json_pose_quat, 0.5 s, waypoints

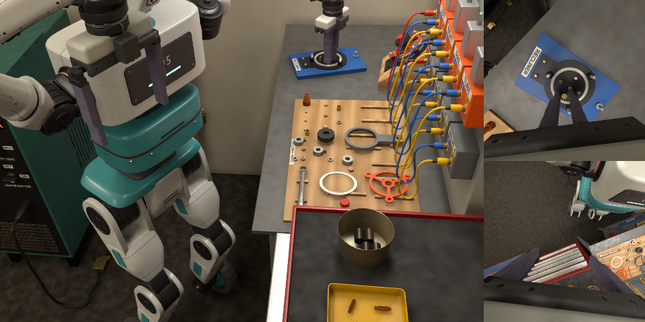R 330 -230 450, 0 0 -100, 0 100 0, 128. L 154 714 40, 0 0 -100, 3 100 0, 22. Base. Camera 944 -629 954, -51 55 -66, 77 63 -7
{"right": {"position": [0.330, -0.230, 0.450], "rotation": [0.000, 0.000, -1.000, 0.000], "gripper": 0.128}, "left": {"position": [0.154, 0.714, 0.040], "rotation": [0.000, 0.017, 1.000, 0.000], "gripper": 0.022}, "base": [0.000, 0.000, 0.000]}

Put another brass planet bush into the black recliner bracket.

{"right": {"position": [0.329, -0.231, 0.450], "rotation": [0.000, 0.000, -1.000, 0.001]}, "left": {"position": [0.167, 0.698, 0.070]}, "base": [0.000, 0.000, 0.001]}
